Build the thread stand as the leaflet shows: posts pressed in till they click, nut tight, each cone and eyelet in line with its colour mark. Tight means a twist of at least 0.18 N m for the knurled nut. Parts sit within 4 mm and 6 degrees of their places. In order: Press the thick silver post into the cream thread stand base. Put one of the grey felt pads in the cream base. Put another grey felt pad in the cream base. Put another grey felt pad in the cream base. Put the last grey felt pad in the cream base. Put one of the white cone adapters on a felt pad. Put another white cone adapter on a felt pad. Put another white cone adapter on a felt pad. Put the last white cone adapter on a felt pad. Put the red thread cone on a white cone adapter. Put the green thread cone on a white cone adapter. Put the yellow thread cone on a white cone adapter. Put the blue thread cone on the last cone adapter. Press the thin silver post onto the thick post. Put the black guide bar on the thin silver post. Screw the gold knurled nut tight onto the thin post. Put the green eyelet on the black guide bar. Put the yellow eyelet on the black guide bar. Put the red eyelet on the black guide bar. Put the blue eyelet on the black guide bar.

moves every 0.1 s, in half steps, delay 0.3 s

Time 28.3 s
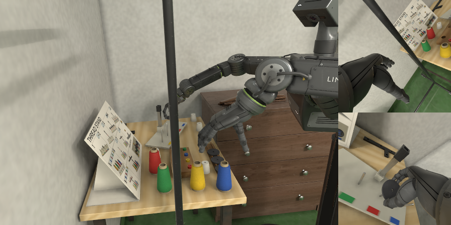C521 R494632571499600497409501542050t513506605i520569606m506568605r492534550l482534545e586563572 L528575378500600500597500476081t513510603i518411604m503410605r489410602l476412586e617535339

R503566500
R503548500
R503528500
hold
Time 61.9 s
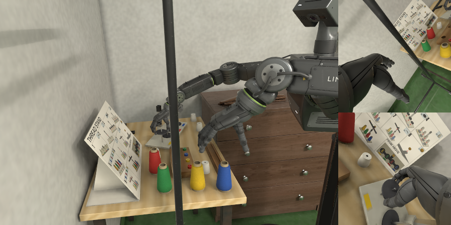C521 R481637533500600501403500474050t513507605i520569606m505570605r492534550l482534546e572570554 L528575378500600500597500477081t513510603i518411604m503410605r489410602l476412586e617535339

R503528500
R503512503501500502500
R503502500
hold
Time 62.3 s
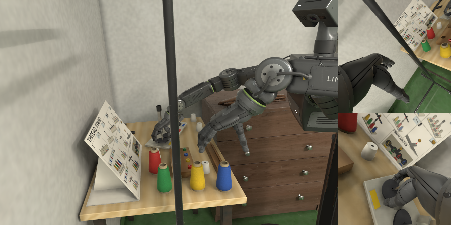C521 R481647533500600502403500474050t512507605i520569606m505570605r491535550l482534546e572576550 L528575378501600500597500477081t513510603i518411604m503410605r489410602l476412586e617535339

hold
hold
Rt500503500i500499500m500499500
Rt500501500i500501500m500500501
Rt500499500m500501500
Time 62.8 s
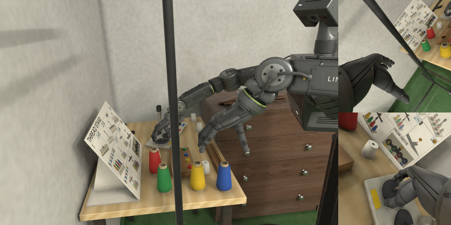C521 R481647533499600502403499474051t512506605i520569606m505570605r491535550l482534546e572576550 L528575378500600500597500477081t513510603i518411604m503411605r489410602l476412586e617535339

Rt500498500i500502500m500502500
Rt500498500i500503500m500503500
R503500500t500497500i500504500m500504500
R503494500t500493500i500510500m500509500r500500502l500500501
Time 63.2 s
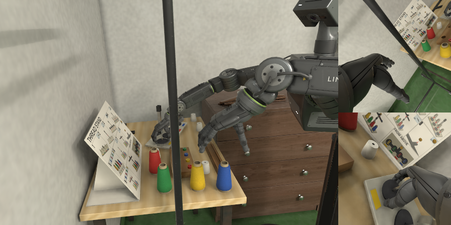C521 R481647533499600502403499474053t512505605i520570606m505571605r491535550l482534546e572576550 L528575378500600500597500476081t513510603i518411604m503411605r489410602l476412586e617535339

R503484500i500510500m500509500
R503464503t501497500r500501503
R507444505t501501500i500501500m500501500r500500502l500500501
R513424513i500498500m500499500l500500501
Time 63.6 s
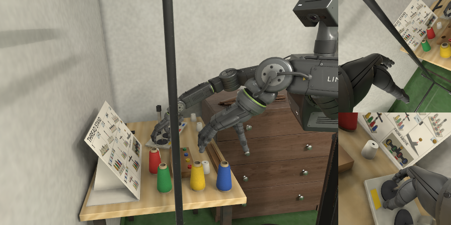C521 R481647533499600502403500474067t512499605i520579606m505579605r491535551l482534546e572576551 L527575378501600500597499476081t513510603i518411604m503411605r489410602l476412586e617535339

R522410524m500498500r500500501l500500501
R534410539r500500501l500500501
R548418556r500500501l500500501e548442569
R561438574497500500500l500500501
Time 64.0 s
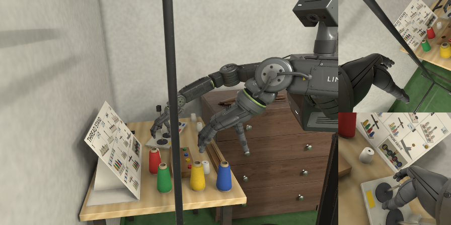C521 R482636534499600502403500474067t513500605i520579606m505580605r491535553l482534547e574568557 L528575378501600500597500476081t513510603i518411604m503410605r489410602l476412586e617535339

R568458589r500499501
R573478603l501500501
R574492610
R572500614r500499501e574502556
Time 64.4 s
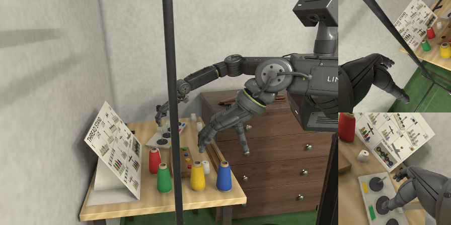C521 R491624546499600502403499474066t513500605i520579606m505579605r491535554l481534549e583560569 L528575378501600500597500476081t513510603i518411604m503410605r489410602l476412586e617535339

R571504615l500499501
R569506616
R569506616499500498500
R568506618
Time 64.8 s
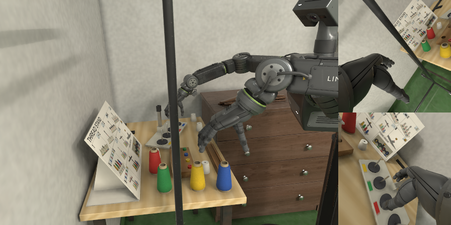C521 R503623565499600501403499474066t513500605i520579606m505579605r491534555l482533549e597560580 L528575378501600500597500476081t513510603i518411604m503410605r489410602l476412586e617535339

R566506616
R565512615
R564518610
R561528600e530514509
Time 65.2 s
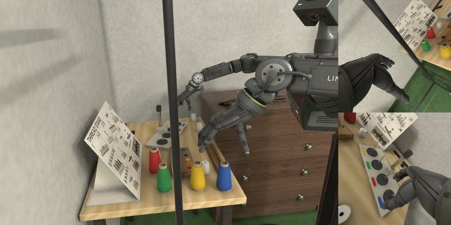C521 R514625585499600500403499474066t513500605i520579606m505579605r491533556l482533550e608563585 L528575378501600500597500476081t513510603i518411604m503410605r489410602l476412586e617534339

R555536587
R544540567500500500500
R532540549
R520534528
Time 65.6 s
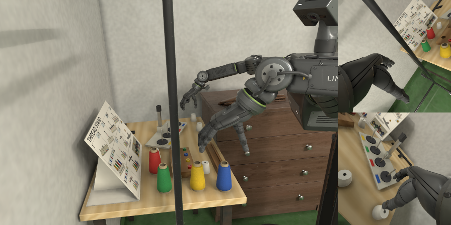C521 R524629602499600500403499474066t513500605i520579606m505579605r491533556l482533550e614566587 L528575378500600500597500476081t513510603i518411604m503410605r489410602l476412586e617535339

R511524514
hold
hold
hold
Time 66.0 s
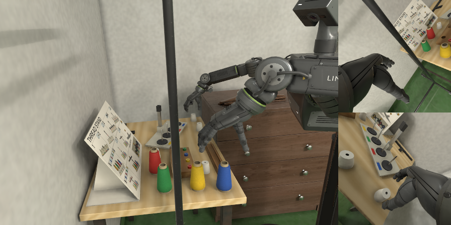C521 R529636609499600500403499474066t513500605i520579606m505579605r491533556l482533550e614570587 L528575378500600500597500476081t513510603i518411604m503410605r489410602l476412586e617535339

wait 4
R500516497t500505500i500496500m500494500
R500532497t500511500i500490500m500489500
R500544497t500511500i500489500m500488500
R502542499t500509500i500491500m500495500
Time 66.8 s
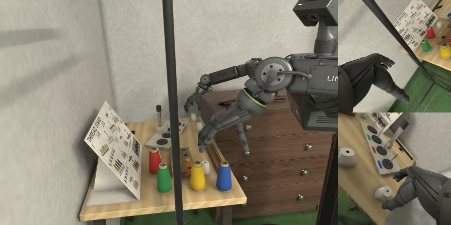C521 R529636609499600500403499474064t513501605i520578606m505578605r491533556l482533550e614570587 L528575378500600500597500477081t513510603i518411604m503411605r489410602l476412586e617535339

R503528500t500503500i500496500m500496500
Ri500499500
Rt500504499i500498499m500495499r500501498l501500499
Rt499500500i500499500m500499500r500501500l501500500
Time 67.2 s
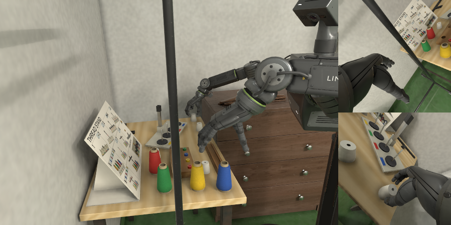C521 R528644609499600500403499474042t513512605i520566606m505567605r491533556l482533550e612574585 L528575378501600500597500476081t513510603i518411604m503410605r489410602l476412586e617535339

Rt500501500
R502500499t500499500r500500501
Rt500505500i500495500m500495500
hold
R502498499t500505500i500494500m500495500
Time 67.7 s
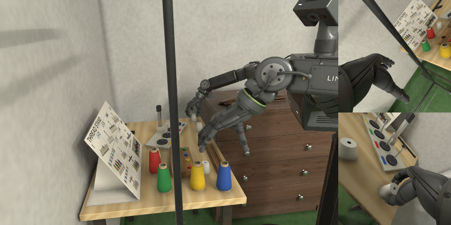C521 R529644609499600500403499474040t513513605i520565606m505565605r492534555l482533550e612574585 L528575378500600500597500477081t513510603i518411604m503410605r489410602l476412586e617535339

Rt500504500i500494500m500495500
Rt500504500i500494500m500495500
Rt500504500i500494500m500495500
Rt500502499i500498499m500499499
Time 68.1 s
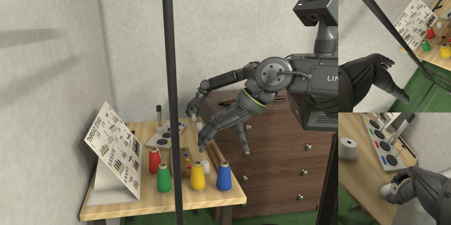C521 R529644609499600500403499474028t513518605i520559606m505559605r492534556l482533550e612574585 L528575378500600500597500476081t513510603i518411604m503410605r489410602l476412586e617535339

Rt500508499i500497499m500498499r500500498l500500499
R502494499t501509498m500497499l500500498
R502488499t501509498i500496499m500496499r500500497
R497474497500502500500m500495498l501500498
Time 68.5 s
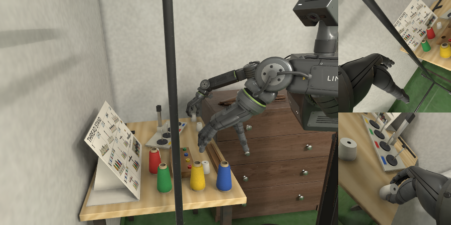C521 R529644609499600500403499474026t513518605i520556605m505557605r492534555l482533550e612574585 L528575378500600500597500477081t513510603i518411604m503410605r489410602l476412586e617535339

R490460490500504500500i499495499r500500498l501500498
R478444482500506500500r500500498
R460430470500508500500e486458501
R446424459500512500500i499496499m500496499r500500498l500500498e475456497
